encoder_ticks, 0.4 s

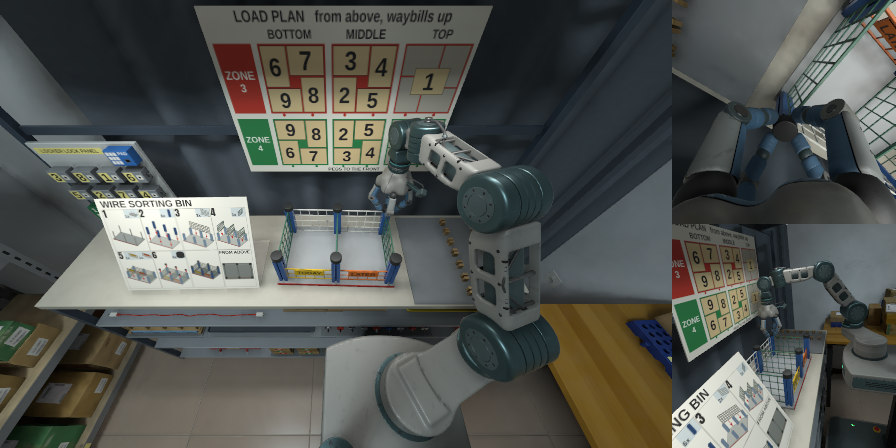R joints 63 -83 30 73 -1 76 -62, 559 0 1009, 0 0 -100, 15 99 0, 31, tips 0 -24 157, 28 0 157, 0 27 157, -26 0 157. Torso joints 583. Base. Camera 17 165 1552, 65 2 -76, 2 -100 0
2770,1109,2394,2881,2040,2918,1348,31,0,-24,157,28,0,157,0,27,157,-26,0,157,583,0,0,2048

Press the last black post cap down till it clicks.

2769,1108,2391,2881,2043,2920,1345,13,0,-20,155,21,0,154,0,20,154,-19,0,154,584,0,0,2048
